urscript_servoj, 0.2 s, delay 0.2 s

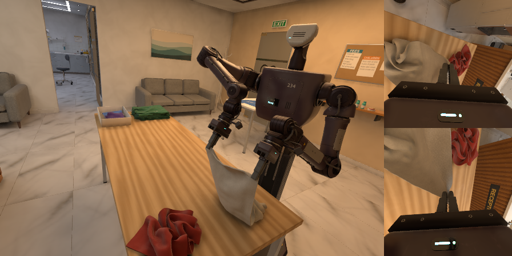R joints 115 29 -123 122 -64 -23 95, 489 -118 1044, 51 -5 -86, 85 -11 52, 4. L joints 9 11 -22 121 9 -97 106, 519 132 1045, 52 0 -86, 86 -1 52, 4. Torso joints 823. Base. Camera 1093 355 1423, -66 -66 -36, -73 67 11
servoj([2.0052, 0.5064, -2.1392, 2.1209, -1.1205, -0.3948, 1.6657]) # right
rq_move(246) # right
servoj([0.1630, 0.1850, -0.3918, 2.1141, 0.1495, -1.6916, 1.8483]) # left
rq_move(246) # left
set_torso([0.823])
set_base([0.000, 0.000, 0.0000])

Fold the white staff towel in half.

servoj([2.1579, 0.6200, -2.1365, 2.2789, -1.1297, -0.4991, 1.5835]) # right
rq_move(255) # right
servoj([0.1994, 0.3490, -0.4985, 2.3160, 0.1590, -1.6936, 2.0070]) # left
rq_move(252) # left
